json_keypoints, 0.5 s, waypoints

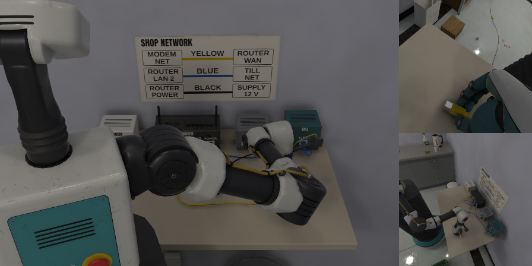R 237 -597 17, 18 -21 -96, -93 29 -24, 12, tips 15 33 124, 24 60 125, 6 59 124, -10 40 66, -21 39 60. Base. Camera -616 -42 994, 77 -25 -59, -33 -94 -2
{"arm": {"points": [215.0, -571.3, 131.9, 251.4, -601.1, 20.4, 222.0, -592.1, 12.9], "thumb": [14.9, 33.1, 124.1], "index": [23.7, 60.1, 125.3], "middle": [6.1, 59.5, 124.1], "ring": [-10.0, 40.1, 66.4], "little": [-21.4, 39.4, 60.1]}, "base": [0.0, 0.0, 0.000]}

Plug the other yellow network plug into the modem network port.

{"arm": {"points": [215.9, -571.6, 127.2, 247.6, -599.7, 14.4, 229.1, -594.0, 9.6], "thumb": [17.8, 58.7, 114.0], "index": [21.6, 46.8, 120.1], "middle": [5.1, 49.2, 119.9], "ring": [-9.9, 40.1, 61.3], "little": [-20.4, 40.4, 54.9]}, "base": [0.0, 0.1, -0.001]}
